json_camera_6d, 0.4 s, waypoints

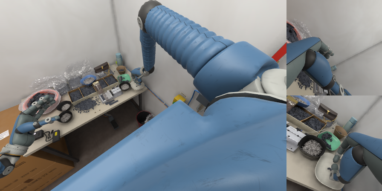R -68 -130 1107, -4 59 81, -57 -67 47, 0, tips 30 58 176, 33 92 179, 11 70 119, -19 65 106. L -538 72 623, 75 -58 33, 66 59 -46, 154, tips 26 17 196, 37 -167 199, 7 -168 200, -22 -169 194. Camera 816, 1 -64 -77
{"right": {"position": [-0.068, -0.130, 1.107], "rotation": [-0.818, 0.443, -0.366, -0.574, -0.674, 0.465], "gripper": 0.000, "thumb": [0.030, 0.058, 0.176], "index": [0.033, 0.092, 0.179], "middle": [0.011, 0.070, 0.119], "ring": [-0.019, 0.065, 0.106]}, "left": {"position": [-0.538, 0.072, 0.623], "rotation": [-0.072, -0.556, -0.828, 0.663, 0.594, -0.456], "gripper": 0.154, "thumb": [0.026, 0.017, 0.196], "index": [0.037, -0.167, 0.199], "middle": [0.007, -0.168, 0.200], "ring": [-0.022, -0.169, 0.194]}}

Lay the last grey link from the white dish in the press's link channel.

{"right": {"position": [-0.068, -0.113, 1.127], "rotation": [-0.813, 0.444, -0.376, -0.580, -0.673, 0.459], "gripper": 0.001, "thumb": [0.029, 0.058, 0.176], "index": [0.033, 0.092, 0.179], "middle": [0.011, 0.070, 0.120], "ring": [-0.019, 0.065, 0.106]}, "left": {"position": [-0.538, 0.073, 0.622], "rotation": [-0.071, -0.555, -0.829, 0.663, 0.595, -0.455], "gripper": 0.154, "thumb": [0.026, 0.017, 0.196], "index": [0.037, -0.167, 0.199], "middle": [0.007, -0.168, 0.200], "ring": [-0.022, -0.169, 0.194]}}
